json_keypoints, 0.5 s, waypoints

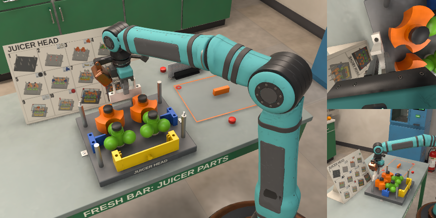R 658 271 108, 0 -1 -100, -100 7 0, 17. Base. Camera -253 559 884, 66 -32 -68, -45 -89 -1
{"arm": {"points": [657.9, 271.6, 228.4, 676.6, 269.4, 108.4, 639.6, 272.0, 108.4]}, "base": [0.0, 0.0, 0.000]}

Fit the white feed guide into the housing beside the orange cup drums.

{"arm": {"points": [652.0, 299.4, 215.9, 662.2, 298.7, 95.9, 642.3, 299.9, 95.9]}, "base": [-0.3, -0.1, 0.000]}
